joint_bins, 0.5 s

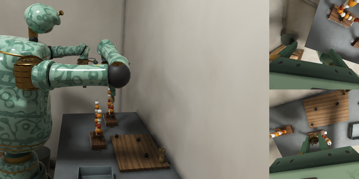R joints 102 26 -77 115 134 -129 141, 438 -77 267, 16 -2 -99, -13 -99 0, 27. L joints 81 79 -63 133 135 -121 95, 360 333 214, 0 -1 -100, 1 -100 1, 110. Torso joints 276. Base. Camera 123 -1173 583, 35 90 -25, 94 -35 6

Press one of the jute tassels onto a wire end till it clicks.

148 84 119 129 136 141 168 0 130 128 128 128 131 126 130 255 126 128 128 128
